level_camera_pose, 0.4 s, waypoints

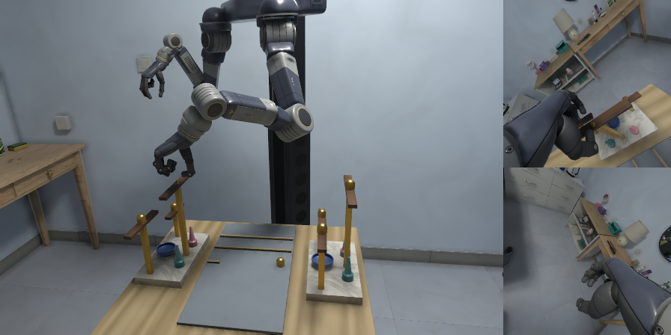R -419 211 1530, 0 100 1, -84 0 -54, 30, tips 15 24 125, 24 70 126, 7 69 125, -10 40 66, -21 39 59. L -219 344 890, -2 100 1, 98 2 -22, 19, tips 17 -23 106, 17 -71 108, 6 -44 74, -10 -40 65, -22 -40 58. Base. Camera 605, -2 34 94, 100 5 0
R395553632500600501416500446030t500500500i500500500m500500500r500500500l500500500 L445586472498600501598502478019t500500500i500500500m500500500r500500500l500500500 B500500500

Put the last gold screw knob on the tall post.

R395553633500600500415500447030i501500500l499500500 L445585473498600501598502479019t500501502i499498503m500500503r500500501l501501501 B501499500
